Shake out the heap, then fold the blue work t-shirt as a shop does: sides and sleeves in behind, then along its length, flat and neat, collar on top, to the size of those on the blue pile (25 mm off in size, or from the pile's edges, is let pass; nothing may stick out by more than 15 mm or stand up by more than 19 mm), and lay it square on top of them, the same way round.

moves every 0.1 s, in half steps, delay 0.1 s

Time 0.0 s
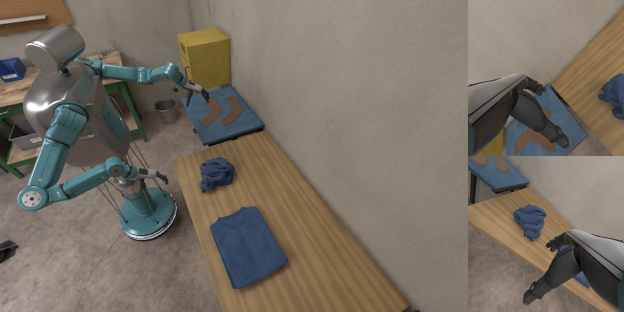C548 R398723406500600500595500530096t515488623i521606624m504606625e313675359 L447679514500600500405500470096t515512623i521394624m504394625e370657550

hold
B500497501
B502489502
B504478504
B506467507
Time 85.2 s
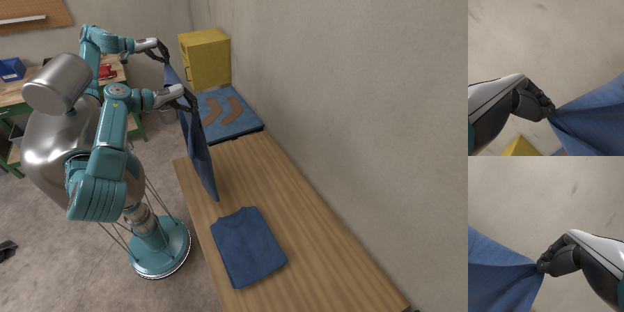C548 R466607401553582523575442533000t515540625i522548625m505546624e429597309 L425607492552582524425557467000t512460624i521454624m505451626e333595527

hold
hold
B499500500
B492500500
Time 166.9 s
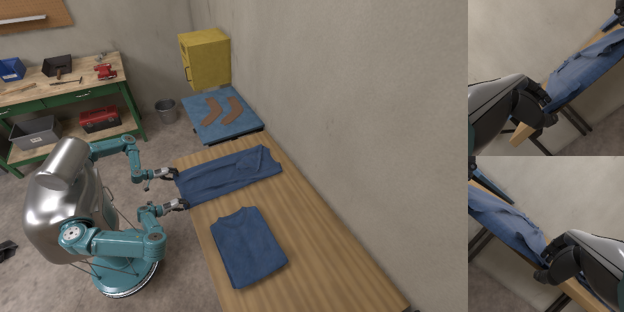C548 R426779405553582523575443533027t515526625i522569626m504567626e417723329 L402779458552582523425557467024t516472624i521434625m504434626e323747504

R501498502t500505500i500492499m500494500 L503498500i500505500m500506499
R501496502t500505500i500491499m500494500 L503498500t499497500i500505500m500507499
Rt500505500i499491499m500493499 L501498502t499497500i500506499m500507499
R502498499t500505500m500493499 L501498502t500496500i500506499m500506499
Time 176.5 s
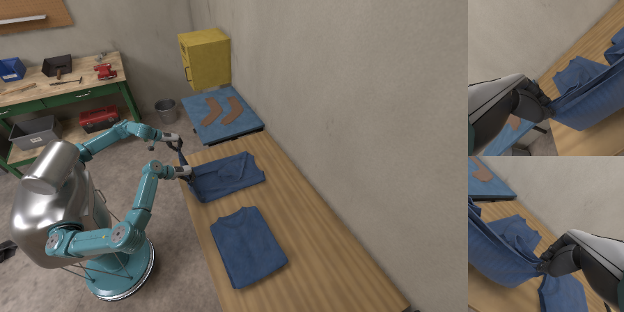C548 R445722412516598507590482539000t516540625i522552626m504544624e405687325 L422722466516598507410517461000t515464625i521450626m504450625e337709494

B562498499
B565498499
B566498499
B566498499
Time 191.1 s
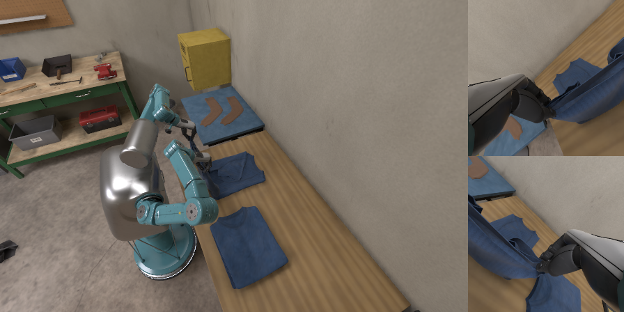C548 R459709414501600500592499540000t517540625i522552626m504543624e470670340 L436709469500600500408500461000t515464625i522450625m504451626e391673529

R487508493 L485508494
R500502500500500503500
L501500502
hold
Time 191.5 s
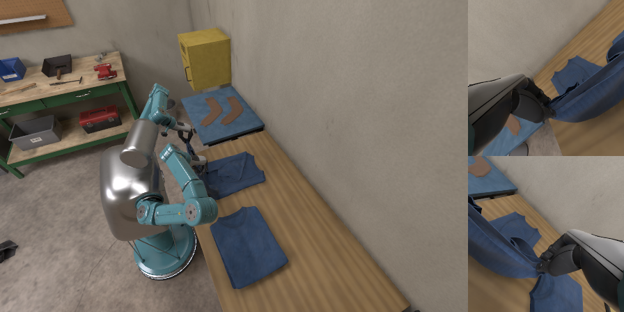C548 R457710414500600500592500540000t517540625i522552626m504543624e470670340 L434710469500600500408500461000t515464625i522450625m504451626e391673529

hold
hold
hold
hold
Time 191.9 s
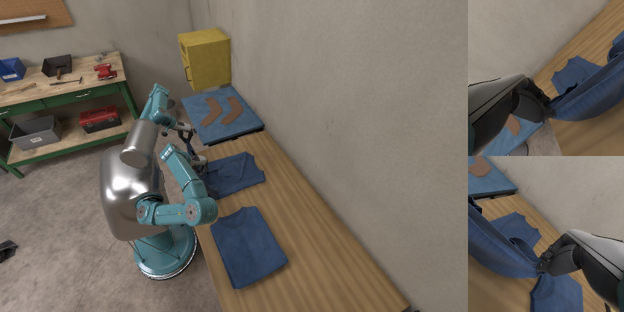C548 R457710414500600500592500540000t517540625i522552626m504543624e470670340 L434710469500600500408500461000t515464625i522450625m504451626e391673529

hold
hold
hold
hold
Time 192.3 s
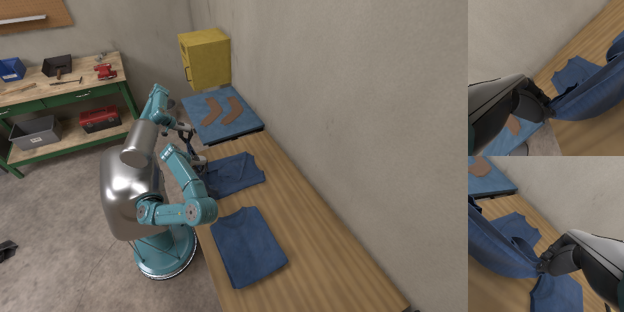C548 R457710414500600500592500540000t517540625i522552626m504543624e470670340 L434710469500600500408500461000t515464625i522450625m504451626e391673529

hold
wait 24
R530500512498500501500 L530500512500500503500
R560500525498500504500 L561500524498500504500
R574504531498500507500 L576504530498500504500
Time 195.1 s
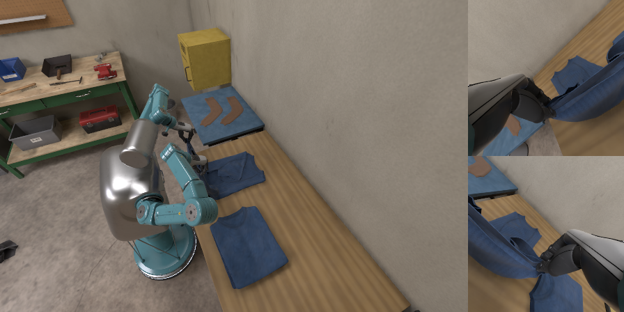C548 R459710414500600500592500540000t517540625i522552626m504543624e471670340 L436710470499600499408499461000t515464625i522450625m504451626e392674529

R572504531e513518510 L572504531498500504500
R566502530498500504500 L568504529498500504500
R566504530498500504500 L568504529498500504500e518512497
R568508529498500504500 L566508527499500506500
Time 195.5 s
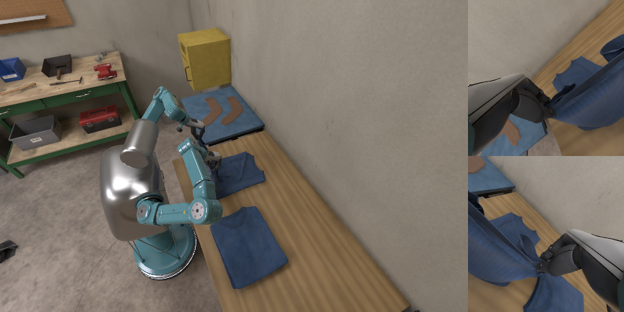C548 R476710422495600497592506539000t517540625i522552626m504543624e475676344 L453710476495600497408494461000t515464625i522450625m504451626e397679529

R564510527498500504500 L564510527498500504500
R560518525498502507500 L561518526496500505500
R560528525498502507500 L561528526496500505500
R558540526498500507500 L558540526498500507500
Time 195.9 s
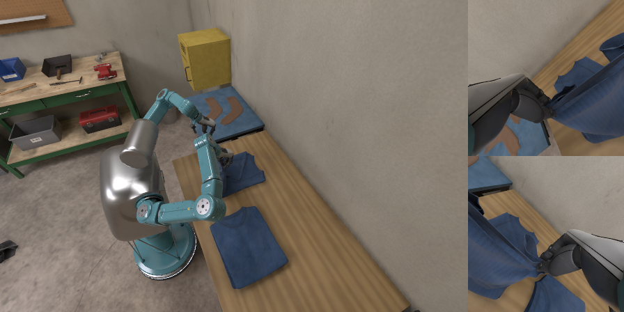C548 R489714427490599495592511539000t517540625i522552626m504543624e478680349 L466713482490599495409489461000t515464625i522450625m504451626e402683528

R557548524498500507500 L555548523498500507500
R554554524498500507500e513526520 L554554524498500507500
R550554519498500504500e512524519 L550554522496500505500
R530536512e507516512 L531536514
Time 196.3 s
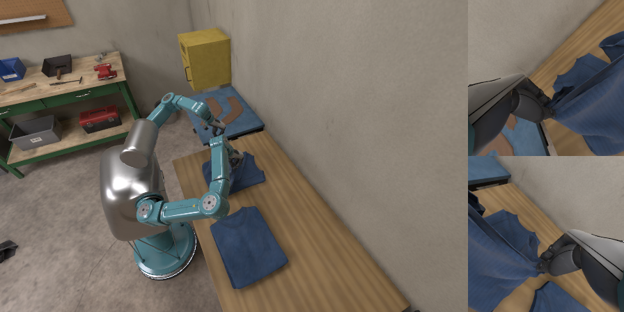C548 R501724432484599493591517538000t517540625i522552626m504543624e481686354 L478724487484599494410483461000t515464625i522450625m504451626e408689526

R511514504500500500500
hold
hold
hold
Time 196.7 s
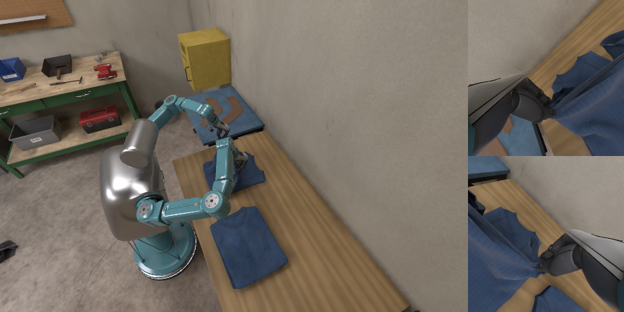C548 R503727433484598493591518538000t517540625i522552626m504543624e481687355 L480727488484598493410482461000t515464625i522450625m504451626e409690526

hold
hold
hold
hold
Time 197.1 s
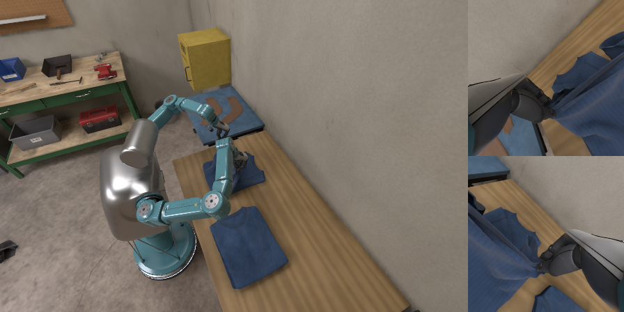C548 R503727433484598493591518538000t517540625i522552626m504543624e481687355 L480727488484598493410482461000t515464625i522450625m504451626e409690526

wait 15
R504502502 L503502500
R519514508500500503500 L518514507500500503500
R535528516498500504500 L535530516
R543536520498500504500 L545538519498500504500e520514487
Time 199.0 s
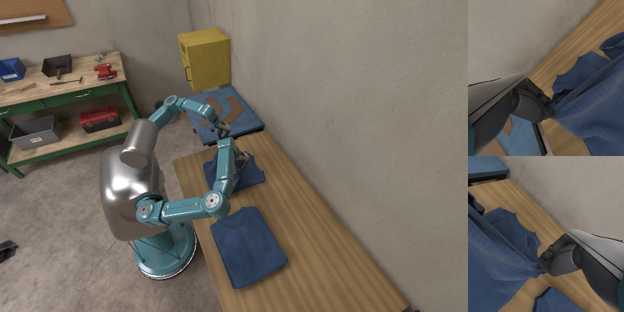C548 R507730435482598493590519538000t517540625i522552626m504543624e482688357 L484730490483598493410481461000t515464625i522450625m504451626e411692525

R543538520498500504500 L543538520498500504500
R543536517500500503500 L542534518498500504500
R545536519500500503500 L543536520
R544536521498498504500 L545536519500500503500
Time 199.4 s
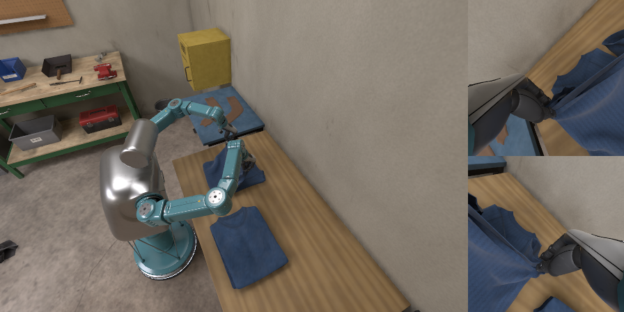C548 R515737438480598492590522538000t517540625i522553626m504543624e483692362 L492737493480597491410478461000t515464625i522450625m504451626e414694523

R542532518 L542534518500500503500
R526520510 L527522512
L508508504500500500500
hold
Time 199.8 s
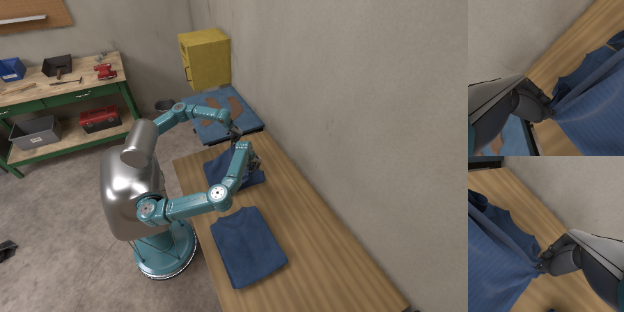C548 R522742441478597490589524539000t517540625i522553626m504543624e484696368 L499742496478597491411476461000t515464625i522450625m504451626e420699518

hold
hold
hold
R500500500
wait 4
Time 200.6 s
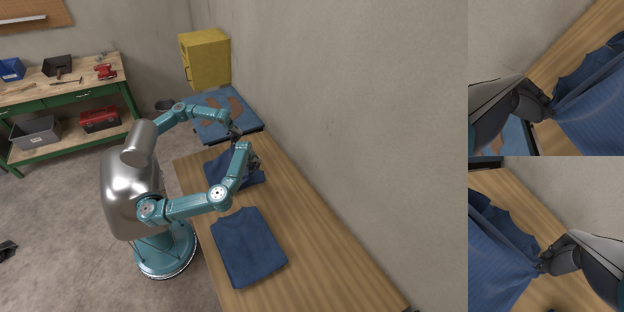C548 R522742441478597491589524539000t517540625i522553626m504543624e484696368 L498742496478597491411476461000t515464625i522450625m504451626e419698518

R515518506500500503500 L518516507498500501500
R533536513498502504500 L533534513
R538546516498502504500 L538546516498500504500
R535546516498500504500 L535546516498502504500
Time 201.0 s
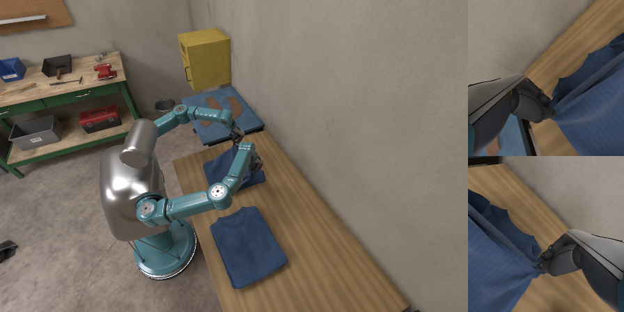C548 R526747443476597490589526538000t517540625i522553626m504543624e484699372 L503747498477597490411475462000t515464625i522450625m504451626e422700516

R531544511 L533546513
R529548511500500503500 L530548512498500501500
R527550512 L527550512500500503500
R525552513498500501500 L526550510500500503500
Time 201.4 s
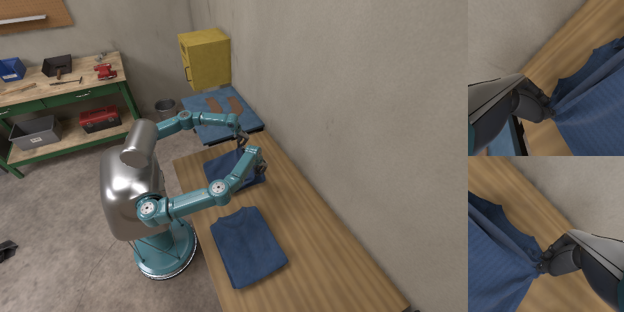C548 R533758446473596489588529538000t517540625i522553626m504543624e482707382 L510758501474596489412471463000t515464625i522450625m504451626e428708507

R523552510497500502500 L522552509500500503500
R519552508 L520552507500500503500
R511534504498500501500 L512534506
R506512501500500500500 L506512501500500500500
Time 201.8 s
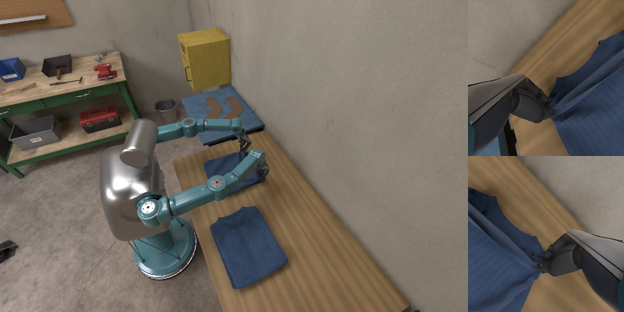C548 R537768448471595488587531537000t517540625i522553626m504543624e480711391 L513767502472595488412469463000t515464625i522450625m504451626e433712499

hold
hold
L500500500
hold
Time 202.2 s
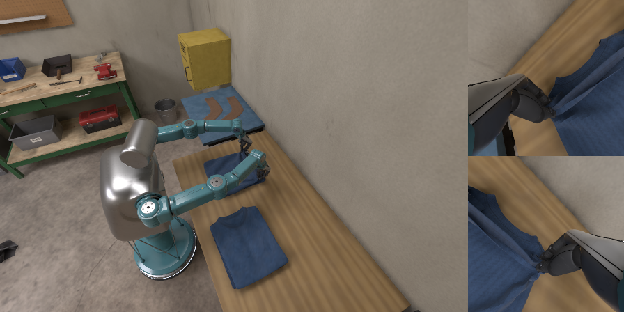C548 R537768448471595488587531537000t517540625i522553626m504543624e479712392 L514768502472595488412469463000t515464625i522450625m504451626e433713497

hold
hold
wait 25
R501500502502500499500t503539478i495471484m501492494 L503500500500500497500t505458478i496526486m501513492
R504500502502500496500t501520490i498489495m500507500 L504500502502500496500t503477490i499508496m500499498
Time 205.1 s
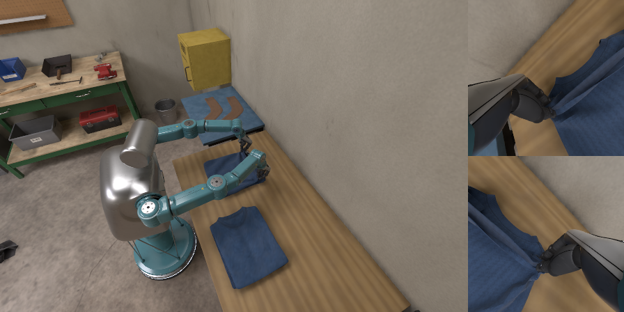C548 R537768448471595488587531537000t517540625i522553626m504543624e479712392 L514768502472595488412470463000t515464625i522450625m504451626e433713497

R505502504502500496500t498486500i499515500m500526503 L505502504502500496500t500508499i500481502m500479501
R505502504501500494500t498467500i499531499m500535502 L505502504502500496500t500527499i500466500m500469500
R505500504501500494500t498463500m500532501 L505502504502500496500t500533499i499467498m501472499
R507500502504500495500t499476499i499521498m500518499 L505502504502500496500t500524500i499478498m500482499
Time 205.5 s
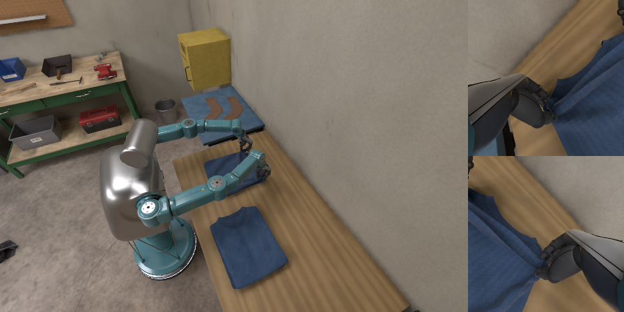C548 R538768448475596489589527538047t515515625i522579626m504577626e479713391 L515768503475596489411473462047t515484625i522422626m504423626e432713499

R507500502504500495500t500492499i499507499m500509499 L507502502502500496500t500508499i499492499
R505502504502500496500m500504500 L507500502501500494500i500499500
R505502504502500496500t500501500 L506500501502498493500
R505502504502500496500e500494497 L505502504t500499500
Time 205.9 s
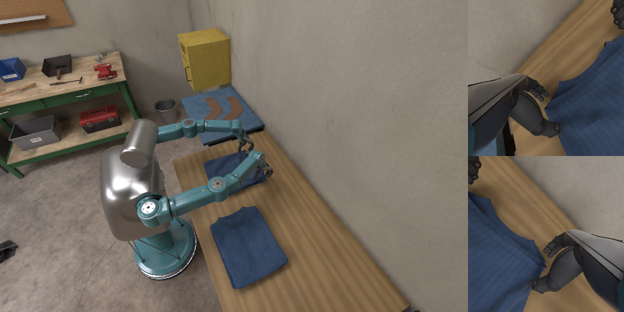C548 R540768449478597491589523538063t515507624i521586625m504585625e480713390 L516768504479597491410477462063t515492624i521414625m504415625e432714500

R507500502501500494500 L507502502502500496500
R505500504502500493500 L506500501502500496500
R504502505 L505500504504500495500
R507502502502500496500 L505500504502500493500
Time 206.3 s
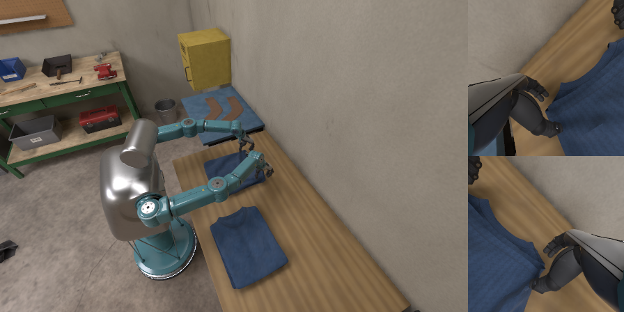C548 R541769450482598492590520539063t515508624i521586625m504585625e480712389 L518769504482598492410480461062t515492624i521414625m504415625e432714500

R505500504502500496500 L506502501
R504500502504500495500 L505502504502500496500
R505500504504500495500 L506500501502500496500
R507502502502500496500 L505500504502500496500e498494504
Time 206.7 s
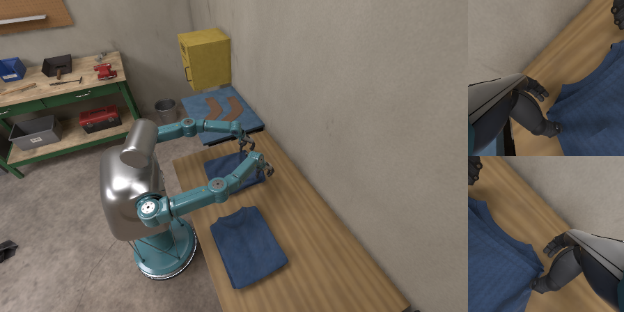C548 R542769450485599494591516539063t515508624i521586625m504585625e481712388 L519769505485599494409484461062t515492624i521414625m504415625e431714502

R505502504501500494500 L505502504502500496500e498494504
R505502504501500494500 L507502502502500493500e498498507
R505500504504500495500 L507502502
R504500502502500496500 L504500502502500496500
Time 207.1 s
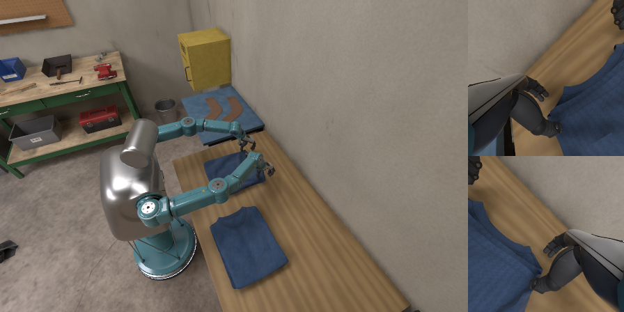C548 R544769452489599495591512539063t515508624i521586625m504585625e481712387 L521769506489599495409488461062t515492624i521414625m504415625e431714503

R503502500 L503502500
hold
hold
hold
R496506508503500498500 L501504494500500497500
